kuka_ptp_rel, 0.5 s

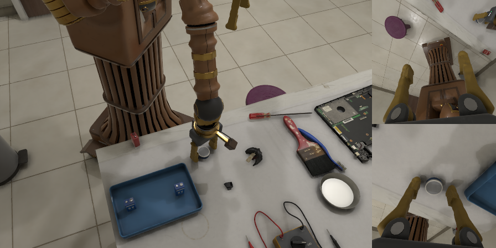R joints 115 -9 -19 99 53 -27 -22, 458 -296 24, 0 0 -100, -46 -89 0, 59. L joints 119 8 80 86 118 88 -105, 430 -22 323, 0 0 -100, 0 -100 0, 100. Torso joints 316. Camera 595 -742 792, -24 54 -81, 91 42 1

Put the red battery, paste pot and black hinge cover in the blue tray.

R: PTP_REL {A1 -0.21, A2 -0.04, A3 -0.13, A4 -0.26, A5 -0.24, A6 -0.21, A7 0.22}
R: GRIP(29.8)
